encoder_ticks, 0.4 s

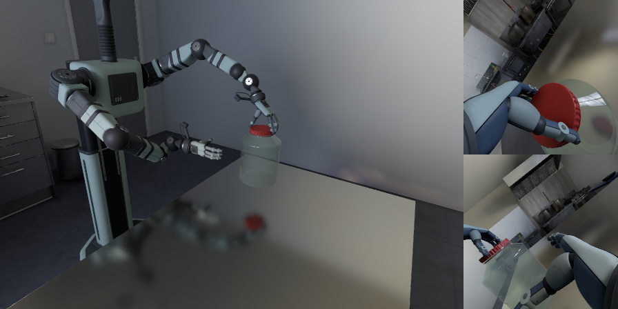R joints 61 3 60 81 -72 54 -43, 548 119 967, 60 80 -1, 80 -60 -1, 81, tips 12 -31 89, 18 110 90, 3 110 91, -10 111 87. L joints 122 15 16 62 10 -25 -28, 693 238 1039, -2 0 -100, -98 18 2, 81, tips 31 17 100, 16 -92 103, 1 -87 105, -13 -82 102. Torso joints 769. Camera 1171 -786 1410, -48 78 -40, 84 54 3
2743,2078,2736,2970,1232,2666,1557,81,12,-31,89,18,110,90,3,110,91,-10,111,87,3438,2217,2229,2758,2159,1759,1731,81,31,17,100,16,-92,103,1,-87,105,-13,-82,102,769

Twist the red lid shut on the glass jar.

2737,2102,2721,3020,1163,2657,1495,81,12,-30,89,18,110,90,4,110,90,-11,111,87,3297,2163,2225,2470,2161,1632,1754,79,24,-9,105,16,-71,108,2,-76,106,-11,-79,103,768
